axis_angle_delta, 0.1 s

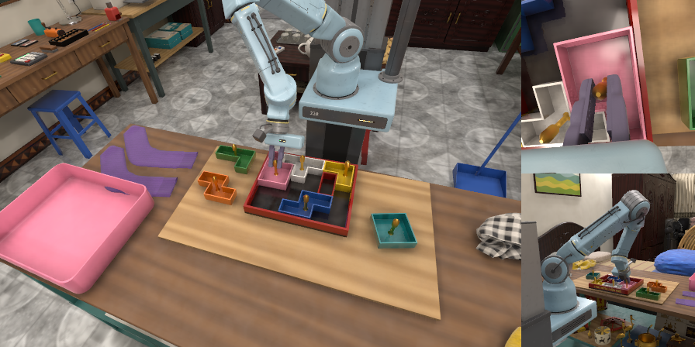R 507 -90 68, 54 4 -84, 5 -100 -2, 13. Base. Camera 1033 124 625, -62 -30 -72, -36 93 -8

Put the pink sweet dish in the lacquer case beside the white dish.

position: 0.1 0.0 -0.5; rotation: -0.32 0.36 -0.88 0.2; gripper: 0.7
base: 0.0 0.0 0.0
